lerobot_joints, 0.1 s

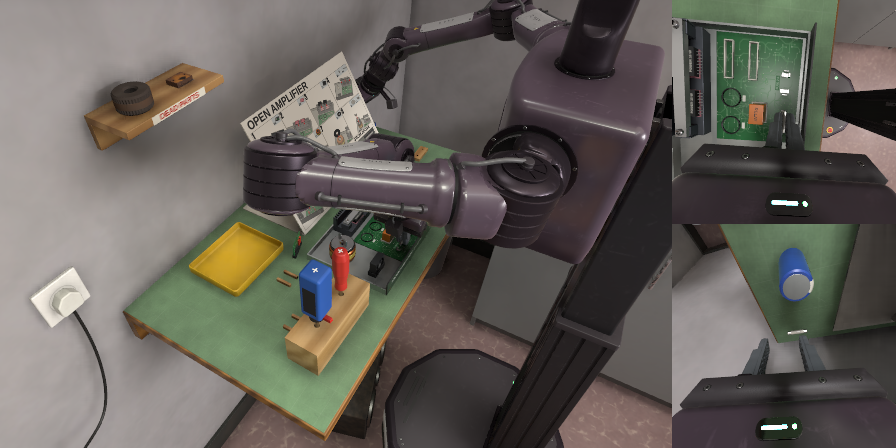R joints 86 56 -108 72 -41 -9 114, 657 -421 39, 50 -7 -86, 15 99 0, 43. L joints 95 27 -118 129 -50 -14 -87, 290 4 40, -1 -29 -96, -100 2 0, 5. Torso joints 771. Base. Camera 33 731 804, 37 -62 -69, -86 -51 -1
{"right_j1.pos": 85.8, "right_j2.pos": 56.0, "right_j3.pos": -107.8, "right_j4.pos": 72.1, "right_j5.pos": -41.3, "right_j6.pos": -9.0, "right_j7.pos": 114.4, "right_grip.pos": 39, "left_j1.pos": 94.8, "left_j2.pos": 27.1, "left_j3.pos": -117.6, "left_j4.pos": 128.6, "left_j5.pos": -49.6, "left_j6.pos": -13.7, "left_j7.pos": -87.0, "left_grip.pos": 4, "t1.pos": 771.1, "forward.pos": 0.0, "left.pos": 0.0, "turn_left.pos": 0.0}

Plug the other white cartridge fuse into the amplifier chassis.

{"right_j1.pos": 85.8, "right_j2.pos": 56.0, "right_j3.pos": -107.8, "right_j4.pos": 72.2, "right_j5.pos": -41.3, "right_j6.pos": -9.0, "right_j7.pos": 114.4, "right_grip.pos": 39, "left_j1.pos": 95.0, "left_j2.pos": 27.4, "left_j3.pos": -117.7, "left_j4.pos": 128.7, "left_j5.pos": -49.6, "left_j6.pos": -13.6, "left_j7.pos": -87.2, "left_grip.pos": 0, "t1.pos": 771.1, "forward.pos": -0.1, "left.pos": -0.1, "turn_left.pos": 0.0}
